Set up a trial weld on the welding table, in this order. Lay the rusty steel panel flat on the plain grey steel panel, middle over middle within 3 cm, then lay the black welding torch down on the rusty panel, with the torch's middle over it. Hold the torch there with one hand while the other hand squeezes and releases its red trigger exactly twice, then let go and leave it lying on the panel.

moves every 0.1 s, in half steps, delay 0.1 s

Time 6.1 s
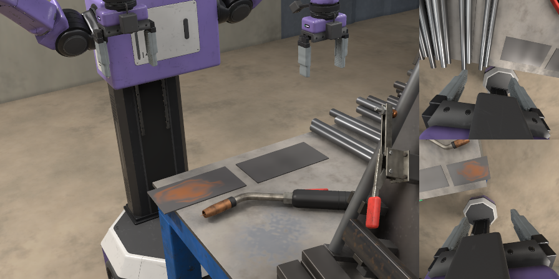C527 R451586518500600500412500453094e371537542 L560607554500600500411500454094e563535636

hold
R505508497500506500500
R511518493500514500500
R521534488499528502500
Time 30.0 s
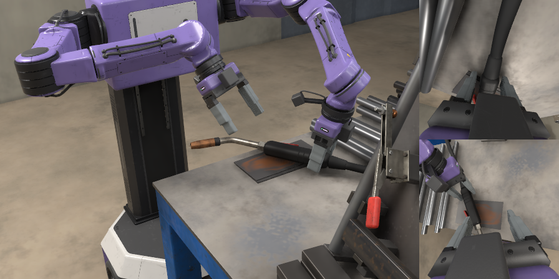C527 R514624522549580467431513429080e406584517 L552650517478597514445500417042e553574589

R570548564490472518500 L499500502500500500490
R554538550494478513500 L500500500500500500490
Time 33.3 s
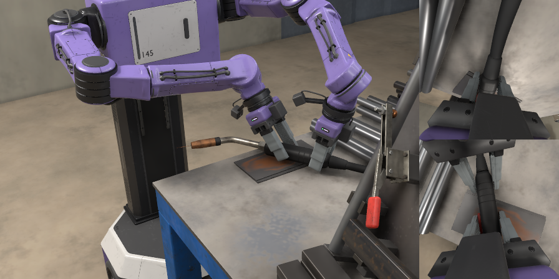C527 R536649528545585472447500415045e430593524 L552650517478596515445500417042e553574589

hold
hold
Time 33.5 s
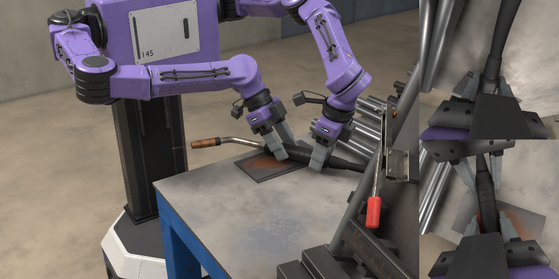C527 R536649528545585472447500415045e430593524 L552650517478596515445500417042e553574589

hold
R499500502500500500529
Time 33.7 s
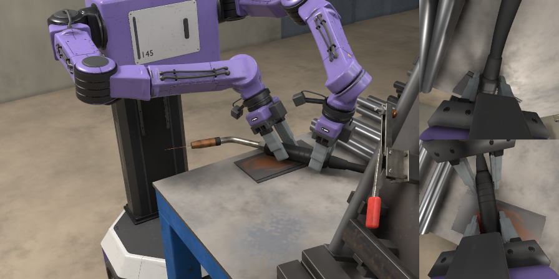C527 R536649528545585472447500415045e430593524 L552650517478596515445500417042e553574589

hold
hold
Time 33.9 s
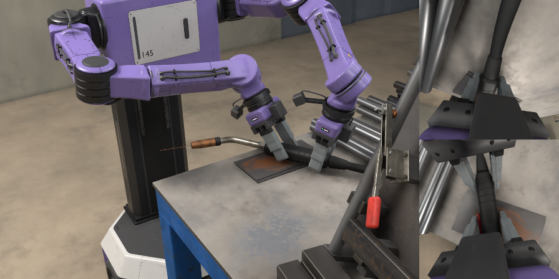C527 R536649528545585472447500415063e430593524 L552650517478596515445500417042e553574589

hold
R500498500500500500460
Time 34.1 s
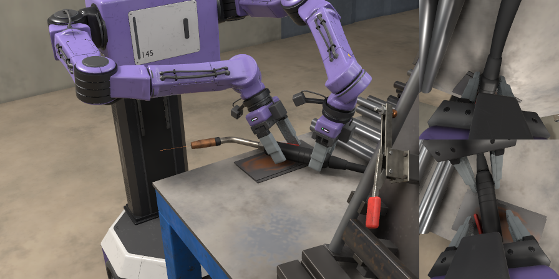C527 R536649528545585472447500415074e430593524 L552650517478596515445500417042e553574589

R500498500500500500460
R500498500500500500460
